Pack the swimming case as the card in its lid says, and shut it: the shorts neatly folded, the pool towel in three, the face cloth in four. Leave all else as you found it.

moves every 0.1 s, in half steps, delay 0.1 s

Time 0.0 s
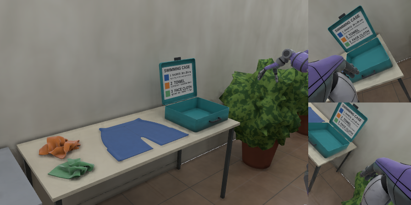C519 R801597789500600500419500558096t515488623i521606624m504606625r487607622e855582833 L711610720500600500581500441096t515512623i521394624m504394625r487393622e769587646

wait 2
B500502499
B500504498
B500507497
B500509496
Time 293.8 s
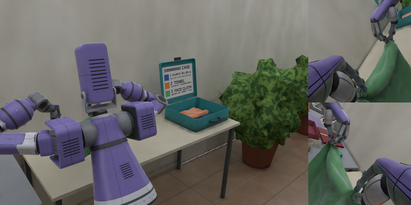C519 R418640614480598503403480515000t517542622i521559625m503556625r488552622e513631636 L378640582501598521496521402000t515449620i524449624m504444625r487449622e333626492

hold
hold
hold
hold
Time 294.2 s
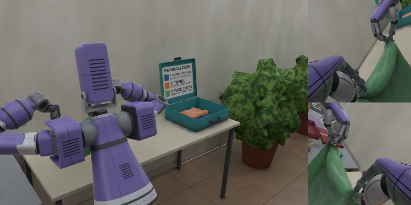C519 R418640614480598503403480515000t517542622i521559625m503556625r488552622e513631636 L378640582501598521496521402000t515449620i524449624m504444625r487449622e333626492

hold
hold
hold
hold
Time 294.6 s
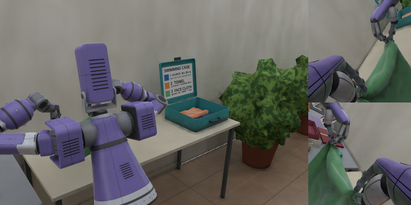C519 R418640614480598503403480515000t517542622i521559625m503556625r488552622e513631636 L378640582501598521496521402000t515449620i524449624m504444625r487449622e333626492

hold
hold
hold
hold
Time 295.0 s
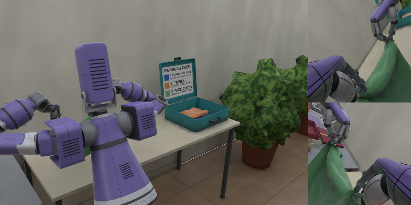C519 R418640614480598503403480515000t517542622i521559625m503556625r488552622e513631636 L378640582501598521496521402000t515449620i524449624m504444625r487449622e333626492

R504506509502514496500 L507504508
R511512517502528492500 L511510517497500501500
R512514520503532490500 L514512521
R512514520504532488500 L514512521497500501500
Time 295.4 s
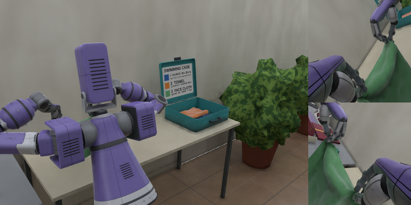C519 R419641616483598506405482524000t517542622i521559625m503556625r488552622e513630636 L379641584501598520496520402000t515449620i524449624m504444625r487449622e333626496

R513514518504532488500 L514512521
R513514518504532488500 L514512521498500499500
R512514520504532488500 L515512519
R511514519504530488500 L512510520497500501500
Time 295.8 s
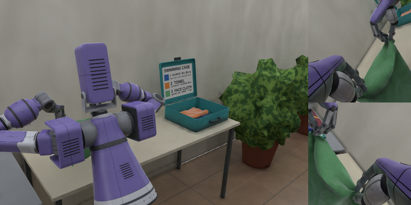C519 R422644620493599511412489546000t517542622i521559625m503556625r488552622e508629638 L382643588501598518496518402000t515449620i524449624m504444625r487449622e333627503

R512516520504532488500 L512512520497500501500
R512514520503532490500e478484504 L514512521497500501500
R512514520503532490500e483472503 L515512519
R512514520504532488500e482472504 L514510521497500501500
